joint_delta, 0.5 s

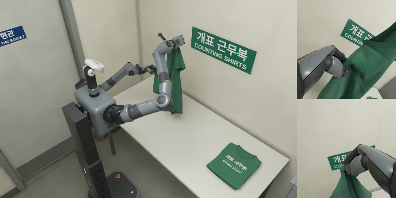R joints 98 69 -56 98 61 -58 103, 686 -112 847, 55 64 -54, 83 -46 30, 0, tips 16 45 121, 24 57 125, 6 56 125, -13 50 121. L joints 28 28 -8 108 -139 49 -109, 638 32 525, 37 -87 -34, -93 -35 -12, 0, tips 18 -40 122, 24 -56 125, 6 -55 125, -13 -50 121. Torso joints 841. Base. Camera -460 -1176 1668, 48 59 -65, 75 -66 -4

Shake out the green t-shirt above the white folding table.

R471540511511548545407501t504521490i499483492m500491496r500501500 L552606545442674538339500t503476489i498519492m500510495r500501500 B500500500
